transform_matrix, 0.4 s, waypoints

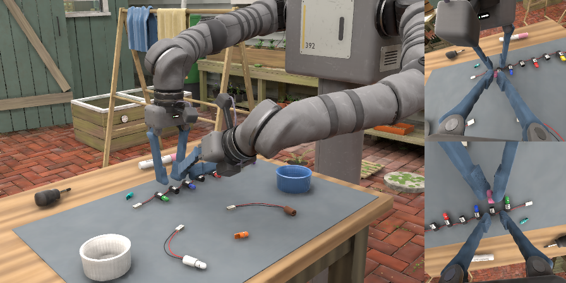R 679 34 41, 6 0 -100, 100 7 6, 22. L 677 107 73, 7 -85 -53, -93 14 -34, 8. Camera 1171 809 413, -59 -74 -31, -78 63 -2
right matrix: -0.065 0.996 0.056 0.679 0.998 0.065 0.000 0.034 -0.004 0.055 -0.998 0.041; gripper: 0.022
left matrix: -0.361 -0.930 0.071 0.677 -0.515 0.135 -0.847 0.107 0.778 -0.342 -0.527 0.073; gripper: 0.008

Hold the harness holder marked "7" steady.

right matrix: -0.066 0.996 0.067 0.681 0.998 0.066 -0.002 0.034 -0.006 0.067 -0.998 0.039
left matrix: -0.362 -0.929 0.072 0.678 -0.516 0.136 -0.846 0.107 0.776 -0.343 -0.529 0.074; gripper: 0.000
